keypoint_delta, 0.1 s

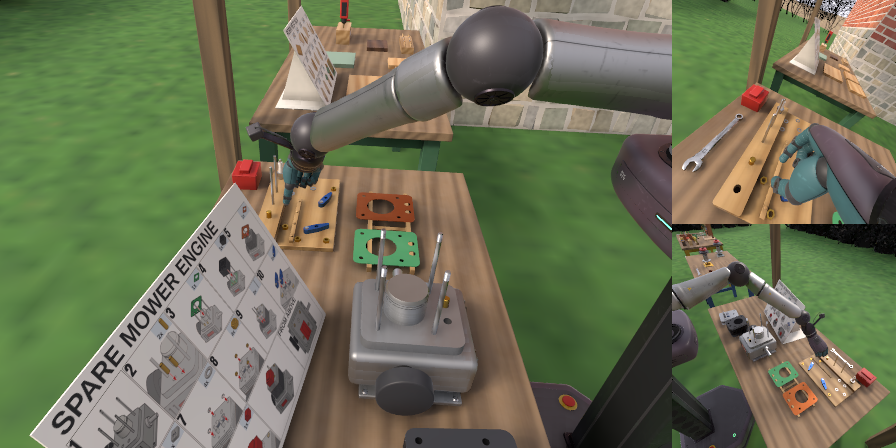R -92 523 824, -26 97 2, 6 -1 100, 12, tips 15 28 125, 15 66 126, 6 44 74, -10 41 66, -22 39 60. Base. Camera 628, 1 59 81, 100 -3 0

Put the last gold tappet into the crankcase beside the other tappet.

R456523521499499504498500495t500500500i499500500m500500500l501500499 B500500500
